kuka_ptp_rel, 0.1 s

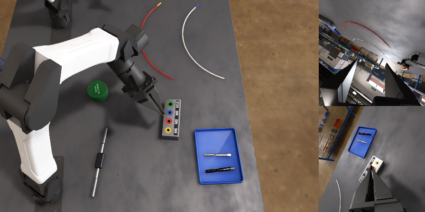R joints 51 19 102 60 131 -67, 377 -139 106, 50 -43 -75, -82 -52 -25, 4. L joints -41 -22 133 46 37 -36, 303 351 124, 70 -45 -55, 29 89 -36, 75. Camera 341 -490 828, 4 45 -89, 100 -9 0

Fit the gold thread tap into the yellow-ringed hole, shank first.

R: PTP_REL {A1 0.78, A2 -0.64, A3 1.62, A4 -0.15, A5 1.13, A6 -3.15}
R: GRIP(0.0)
